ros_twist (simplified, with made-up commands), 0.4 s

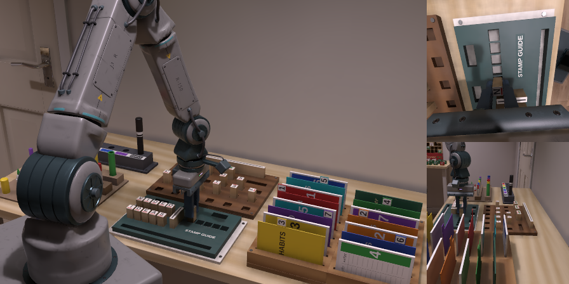R 443 110 852, 0 0 -100, -92 -39 0, 17. Base. Camera -271 -719 1532, 63 66 -41, 73 -69 1

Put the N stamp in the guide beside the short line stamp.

twist: {linear: {x: 0.000, y: -0.001, z: -0.023}, angular: {x: 0.00, y: 0.00, z: 0.00}}
gripper: {position: 0.010}
cmd_vel: {linear: {x: 0.000, y: 0.000}, angular: {z: 0.000}}
